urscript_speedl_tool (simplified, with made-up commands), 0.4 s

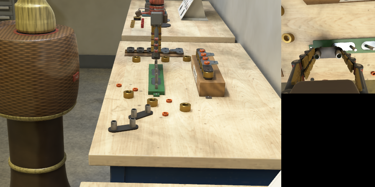R 75 527 2028, 0 100 1, -3 1 -100, 81. Base. Camera 623, 0 34 94, 100 -1 0

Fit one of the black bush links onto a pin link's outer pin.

speedl(in_tool([0.005, 0.004, 0.011, 0.00, 0.00, -0.04]), a=5)
rq_move(116)
set_base([0.000, 0.000, 0.000])
